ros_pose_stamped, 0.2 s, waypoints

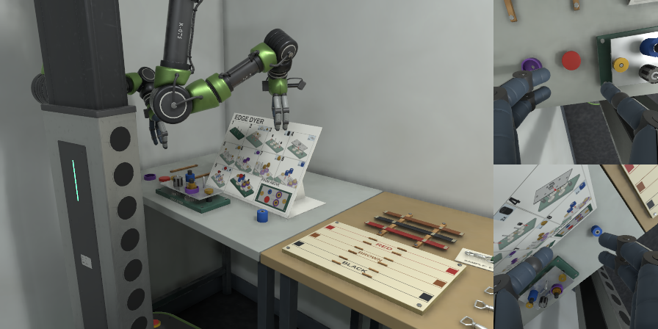R 310 -329 278, -4 -9 -100, -75 -66 9, 51, tips 0 -35 145, 12 33 146, -12 33 147. L 266 150 170, 12 -3 -99, -42 -90 -3, 56, tips 0 37 146, 12 -36 147, -12 -36 147. Base. Camera -743 -949 500, 79 55 -28, 57 -82 -1
right_pose: {position: {x: 0.3098, y: -0.3288, z: 0.2783}, orientation: {x: 0.911, y: -0.410, z: 0.000, w: 0.047}}
right_gripper: {position: 0.0509}
right_thumb: {thumb_x: 0.0000, thumb_y: -0.0347, thumb_z: 0.1452}
right_index: {index_x: 0.0115, index_y: 0.0334, index_z: 0.1465}
right_middle: {middle_x: -0.0115, middle_y: 0.0332, middle_z: 0.1467}
left_pose: {position: {x: 0.2665, y: 0.1500, z: 0.1696}, orientation: {x: 0.974, y: -0.218, z: 0.064, w: 0.001}}
left_gripper: {position: 0.0563}
left_thumb: {thumb_x: 0.0000, thumb_y: 0.0373, thumb_z: 0.1456}
left_index: {index_x: 0.0115, index_y: -0.0364, index_z: 0.1468}
left_middle: {middle_x: -0.0115, middle_y: -0.0359, middle_z: 0.1468}
base: {forward: 0.0000, left: 0.0000, turn_left: 0.000}

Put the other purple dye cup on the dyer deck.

right_pose: {position: {x: 0.3102, y: -0.3292, z: 0.2788}, orientation: {x: 0.911, y: -0.409, z: -0.003, w: 0.047}}
right_gripper: {position: 0.0511}
right_thumb: {thumb_x: 0.0000, thumb_y: -0.0344, thumb_z: 0.1452}
right_index: {index_x: 0.0115, index_y: 0.0335, index_z: 0.1465}
right_middle: {middle_x: -0.0115, middle_y: 0.0326, middle_z: 0.1467}
left_pose: {position: {x: 0.2687, y: 0.1500, z: 0.1687}, orientation: {x: 0.974, y: -0.218, z: 0.062, w: 0.001}}
left_gripper: {position: 0.0556}
left_thumb: {thumb_x: 0.0000, thumb_y: 0.0375, thumb_z: 0.1457}
left_index: {index_x: 0.0115, index_y: -0.0366, index_z: 0.1468}
left_middle: {middle_x: -0.0115, middle_y: -0.0358, middle_z: 0.1467}
base: {forward: -0.0141, left: 0.0033, turn_left: 0.021}
